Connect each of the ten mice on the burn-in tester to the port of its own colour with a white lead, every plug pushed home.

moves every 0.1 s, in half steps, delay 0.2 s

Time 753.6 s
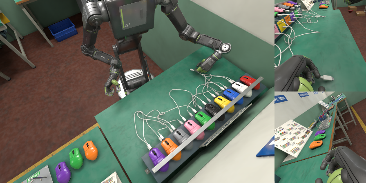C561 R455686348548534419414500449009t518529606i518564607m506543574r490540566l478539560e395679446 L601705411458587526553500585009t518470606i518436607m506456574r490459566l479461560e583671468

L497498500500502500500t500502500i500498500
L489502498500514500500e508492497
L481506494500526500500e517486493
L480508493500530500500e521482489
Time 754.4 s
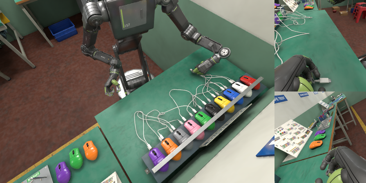C561 R455686348548534419414500449009t518529606i518564607m506543574r490540566l478539560e395679446 L597707410465587535571500571012t518472606i518434607m506456574r490459566l479461560e586668465

L492518500e505494497
L499510501e503498500
hold
Li499500501
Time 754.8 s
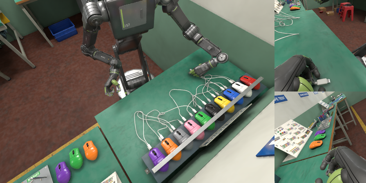C561 R455686348548534419414500449009t518529606i518564607m506543574r490540566l478539560e395679446 L594711410470586540580500560012t518472606i518434607m506456574r490459566l479461560e588665463

Lt500496501i500504501
hold
Li500505500
Lt499497500i500505500
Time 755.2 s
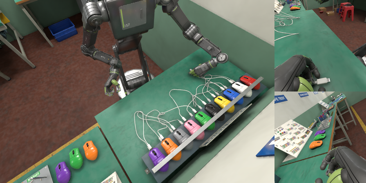C561 R455686348548534419414500449009t518529606i518564607m506543574r490540566l478539560e395679446 L594712410470587540580500560011t518472606i518434608m506456574r490459566l479461560e589665463

Li500505500
Li500505500
Lt500498500i501505500
Lt500499499i500503499
